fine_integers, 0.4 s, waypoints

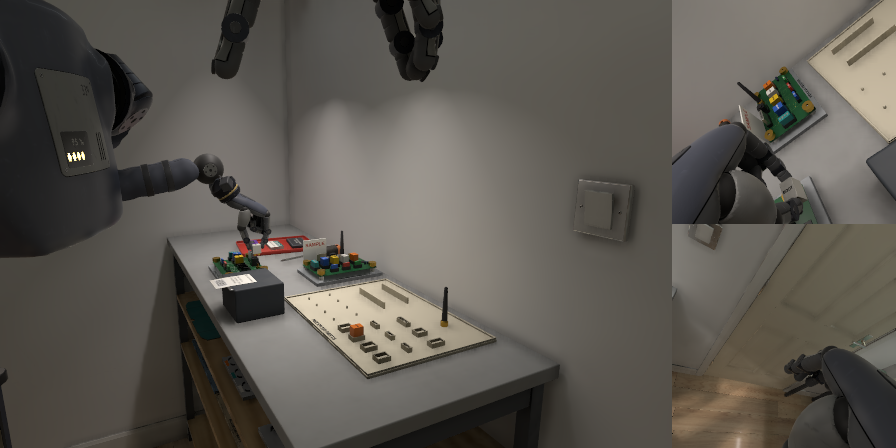R 400 -270 454, 0 0 -100, 100 0 0, 96, tips 15 -12 123, 21 106 124, 4 106 125, -13 107 122, -28 104 102. L 257 565 115, 0 -1 -100, -92 -38 0, 7, tips 15 -31 124, 15 -61 125, 7 -45 63, -10 -43 56, -22 -42 51. Base. Camera 390 -574 414, 6 97 -21, 100 -6 0
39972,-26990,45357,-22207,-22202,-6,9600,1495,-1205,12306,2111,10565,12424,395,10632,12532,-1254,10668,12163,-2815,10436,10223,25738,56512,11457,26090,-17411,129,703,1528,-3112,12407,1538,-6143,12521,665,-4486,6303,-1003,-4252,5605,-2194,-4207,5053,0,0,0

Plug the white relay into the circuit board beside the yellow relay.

39980,-26997,45355,-22212,-22204,-3,9600,1492,-1200,12307,2112,10562,12425,393,10631,12533,-1256,10666,12164,-2815,10434,10224,21354,63408,8349,26125,-17405,84,0,1904,-6237,11052,2127,-2983,10926,662,-4487,6293,-1051,-4200,5669,-2158,-4209,5039,-2,0,1
